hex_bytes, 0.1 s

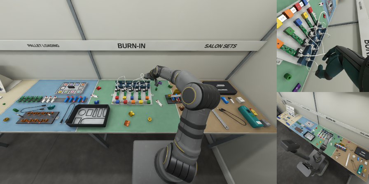R 98 514 607, 32 82 47, -89 9 44, 10, tips 14 23 90, 14 56 92, 5 36 62. Base. Head 0 48. Camera 698, 0 74 67, 100 0 0

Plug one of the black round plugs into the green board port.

7827AA8738728228C0DFA800800800800800800800800800800800800800800
